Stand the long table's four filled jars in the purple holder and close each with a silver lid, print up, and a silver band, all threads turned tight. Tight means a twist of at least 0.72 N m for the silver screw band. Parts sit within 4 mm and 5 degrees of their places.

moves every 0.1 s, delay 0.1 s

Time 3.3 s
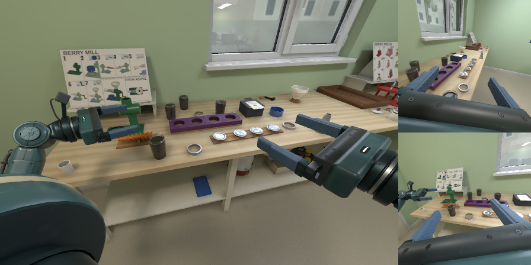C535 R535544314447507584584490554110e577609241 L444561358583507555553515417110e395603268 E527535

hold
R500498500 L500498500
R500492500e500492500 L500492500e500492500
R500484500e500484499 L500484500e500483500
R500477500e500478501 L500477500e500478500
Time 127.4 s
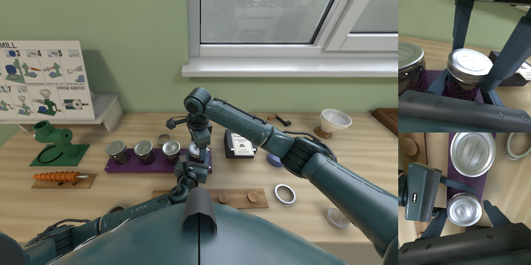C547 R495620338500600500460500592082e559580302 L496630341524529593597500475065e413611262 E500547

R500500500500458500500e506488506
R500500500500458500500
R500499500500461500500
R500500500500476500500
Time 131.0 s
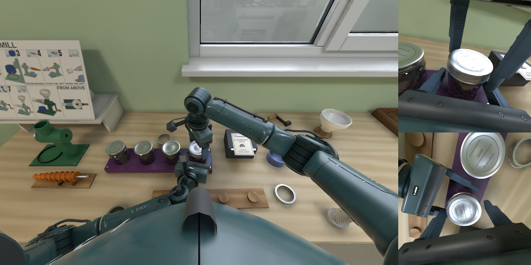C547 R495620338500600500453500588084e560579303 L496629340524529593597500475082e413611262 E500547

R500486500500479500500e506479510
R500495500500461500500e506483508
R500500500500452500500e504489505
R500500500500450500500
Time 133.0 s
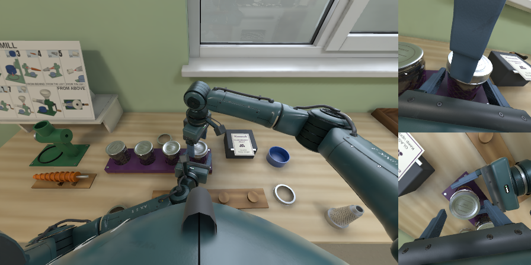C547 R495615338500600500461500408084e564564309 L496630341524529593597500475082e414611262 E500547

R500500500500450500500e501491503
R500500500500450500500
R500500500500450500500
R500500500501450500500
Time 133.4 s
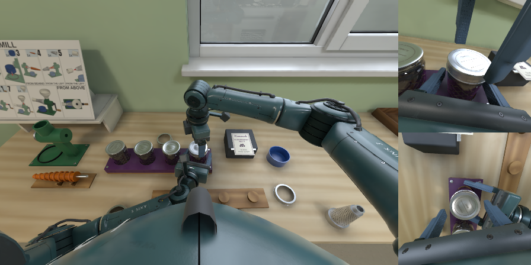C547 R495615338500600500534500406084e565560310 L496629340524529593597500475082e414611262 E500547

R500500500501450500500
R500499500501452500500
R505492501503467500500
R510484502506483501500e517488499 L500500499
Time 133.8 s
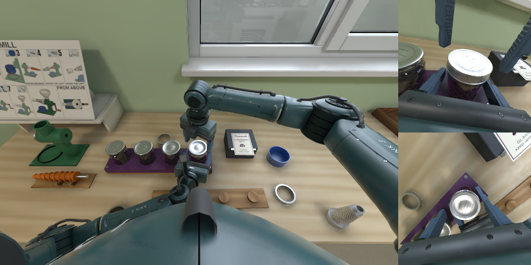C547 R495614338500600501587501450084e565558310 L496629341524529593597500475082e414611262 E500547

R516483503509489502500e524487497 L499498494
R519487503512489502500 L497496487
R520490503513488501500 L495495482
R521490503513488500500 L495492480
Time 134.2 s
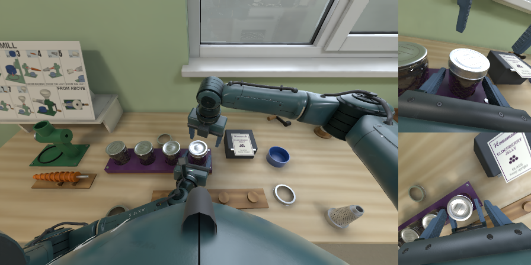C547 R502608339496599516594509467084e575554309 L495629337524529593597500475082e412611260 E500547

R521490503513488500500 L495484479497500499500
R521490503514488500500 L495474481494499498510
R521490503514488499500 L496464488490498497500
R521490503513489498500 L498455495486497497500
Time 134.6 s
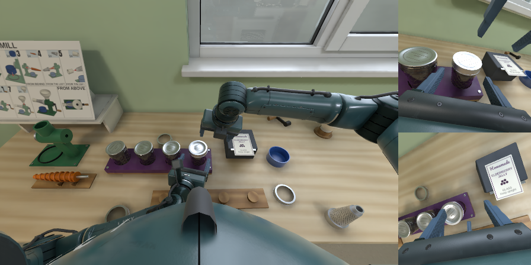C547 R511604340492594534598513488084e587552304 L493620328523535591597497476091e409610257 E500547

R521490503513489497500 L500451498484496497500
R521489503514489497500 L499451501484496497500
R521489503514490497500 L493453507484496497500
R521489503514490496500 L487456513484495497500
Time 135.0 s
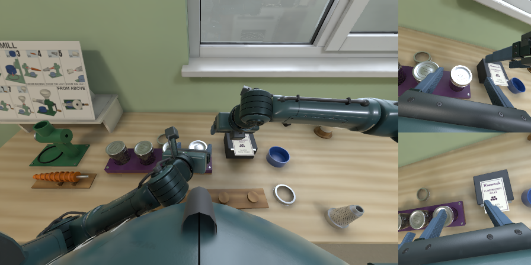C547 R520599342489585551599509506084e598549297 L492599328521554582598488483092e417610266 E500547

R521489503514490496500 L481464522484495497500
R519490502513491496500 L476472529484494497500
R511494501508495497500 L472480533484494498500
L469486535484494498500e508481526
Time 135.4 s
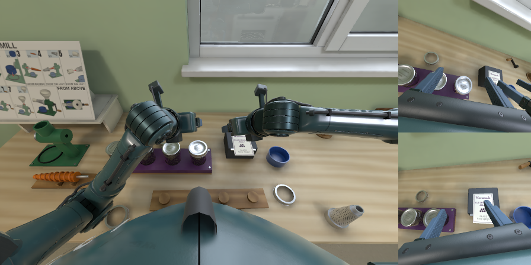C547 R529595342486575565598501521084e608548288 L483585339517571568598481494092e427604282 E500547

L467493538485494498500e502481523
R500500500 L468498538485494499500e487474524
L468505538485493500500e473468524
L468512537485492500500e468467520
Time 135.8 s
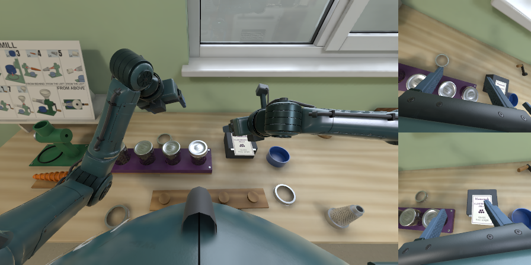C547 R529595342486574565598500521084e609548288 L470582355513585551598480507092e427594293 E500547

L471523533486493500500e471471513
L475532528486493500500e477476508
L481542521486492500500e491488505
L486550514486492501500
